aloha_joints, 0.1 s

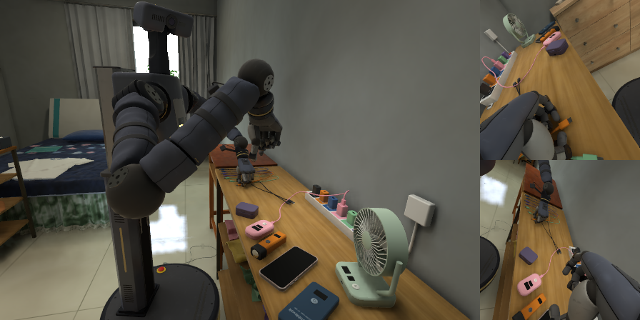R joints 35 59 -6 120 102 -98 -26, 400 -271 273, 0 0 -100, 29 96 0, 35, tips 15 13 111, 15 81 112, 7 44 75, -10 40 66, -21 39 59. L joints 49 73 -87 121 83 -30 -27, 345 205 -4, -9 -7 -99, -41 91 -3, 10, tips 18 -30 106, 18 -65 108, 6 -43 74, -10 -40 67, -22 -39 60. Torso joints 678. Base. Camera 377 -883 442, -4 96 -28, 100 5 3
[0.849, 1.277, -1.524, 2.108, 1.450, -0.531, -0.463, 0.10, 0.018, -0.030, 0.106, 0.018, -0.065, 0.108, 0.006, -0.043, 0.074, -0.010, -0.040, 0.067, -0.022, -0.039, 0.060, 0.618, 1.032, -0.105, 2.094, 1.776, -1.711, -0.450, 0.36, 0.015, 0.013, 0.111, 0.015, 0.081, 0.112, 0.007, 0.044, 0.075, -0.010, 0.040, 0.066, -0.021, 0.039, 0.059, 0.678, 0.000, 0.000, 0.000]

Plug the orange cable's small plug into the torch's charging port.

[0.848, 1.276, -1.524, 2.103, 1.442, -0.525, -0.448, 0.11, 0.017, -0.029, 0.107, 0.018, -0.065, 0.108, 0.006, -0.043, 0.074, -0.010, -0.040, 0.066, -0.021, -0.039, 0.059, 0.621, 1.031, -0.107, 2.093, 1.774, -1.712, -0.450, 0.37, 0.015, 0.012, 0.111, 0.015, 0.081, 0.112, 0.006, 0.044, 0.074, -0.010, 0.040, 0.066, -0.021, 0.039, 0.059, 0.678, 0.000, 0.000, 0.000]
